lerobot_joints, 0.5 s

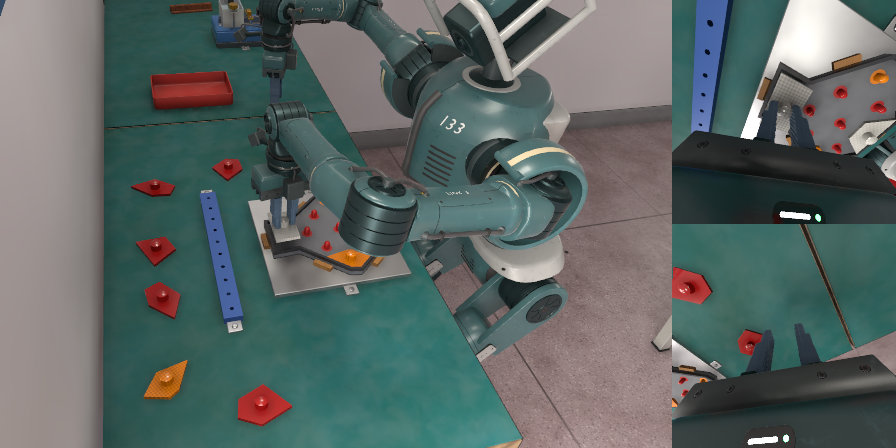R joints 137 87 -121 122 -79 103 -125, 328 -383 108, -1 0 -100, -34 -94 0, 30. L joints 105 16 -98 102 -77 84 6, 393 4 64, 0 1 -100, -98 -21 -1, 18. Torso joints 254. Base. Camera 588 813 762, -26 -72 -64, -96 28 8
{"right_j1.pos": 137.0, "right_j2.pos": 86.7, "right_j3.pos": -120.5, "right_j4.pos": 122.0, "right_j5.pos": -79.0, "right_j6.pos": 102.8, "right_j7.pos": -124.5, "right_grip.pos": 28, "left_j1.pos": 104.9, "left_j2.pos": 16.3, "left_j3.pos": -98.3, "left_j4.pos": 102.5, "left_j5.pos": -77.1, "left_j6.pos": 83.5, "left_j7.pos": 6.3, "left_grip.pos": 17, "t1.pos": 253.6, "forward.pos": 0.0, "left.pos": 0.0, "turn_left.pos": 0.0}

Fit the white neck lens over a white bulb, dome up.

{"right_j1.pos": 137.0, "right_j2.pos": 86.7, "right_j3.pos": -120.5, "right_j4.pos": 122.0, "right_j5.pos": -79.0, "right_j6.pos": 102.8, "right_j7.pos": -124.5, "right_grip.pos": 28, "left_j1.pos": 103.0, "left_j2.pos": 16.4, "left_j3.pos": -99.6, "left_j4.pos": 102.8, "left_j5.pos": -79.0, "left_j6.pos": 81.8, "left_j7.pos": 6.5, "left_grip.pos": 0, "t1.pos": 253.6, "forward.pos": 0.0, "left.pos": 0.0, "turn_left.pos": 0.0}
